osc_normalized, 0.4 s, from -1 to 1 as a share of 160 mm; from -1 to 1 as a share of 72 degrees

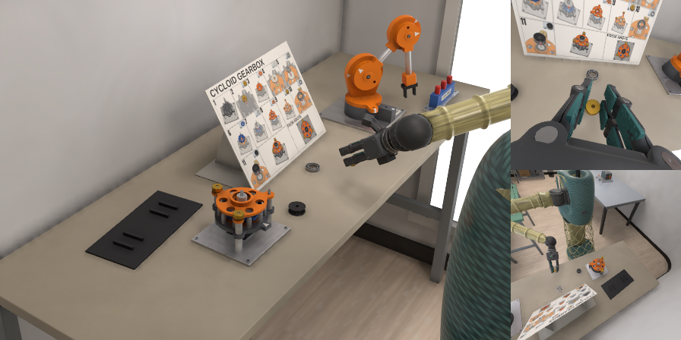R 655 -447 953, 77 -19 -61, -23 -97 1, 24. Base. Camera -121 1034 1888, 51 -69 -51, -80 -60 1

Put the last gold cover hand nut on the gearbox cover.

[0.151, 0.710, 0.194, 0.000, -0.003, 0.165, 1.00, 0.000, 0.000, 0.000]
